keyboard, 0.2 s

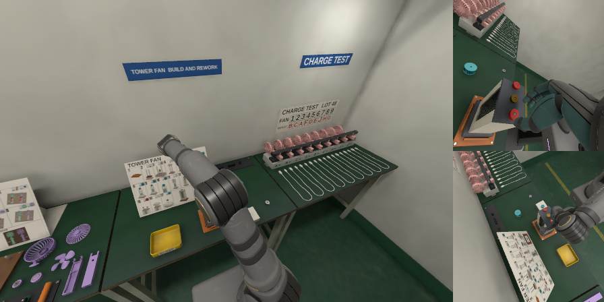R -91 489 429, 0 100 0, 99 0 -15, 31, tips 13 17 105, 20 61 106, 5 61 105. Base. Camera 776, 0 60 80, 100 0 0

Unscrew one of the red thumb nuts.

> d1 f10
